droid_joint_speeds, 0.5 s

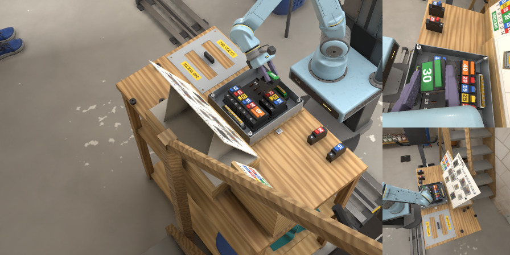R joints 48 17 33 120 23 84 0, 437 17 176, 2 82 -57, 91 22 35, 43. Torso joints 452. Base. Camera 1255 812 1613, -27 -47 -84, -81 59 -6

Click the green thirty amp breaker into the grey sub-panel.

[-0.04, 0.33, -0.14, -0.07, -0.04, -0.03, 0.51, 0.53, -0.001, 0.000, 0.000, 0.000]
